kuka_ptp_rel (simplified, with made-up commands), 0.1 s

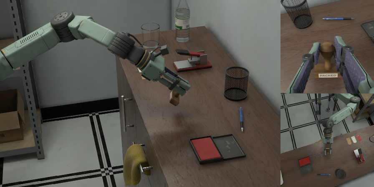R joints -17 110 85 85 115 66 -58, 902 -309 926, 77 -22 -60, -30 -95 -4, 27. Torso joints 476. Camera 514 -1591 1726, 16 83 -53, 98 -21 -4

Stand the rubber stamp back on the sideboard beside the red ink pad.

PTP_REL {A1 1.65, A2 -0.19, A3 1.44, A4 0.00, A5 5.25, A6 -0.09, A7 -4.93}
GRIP(22.2)
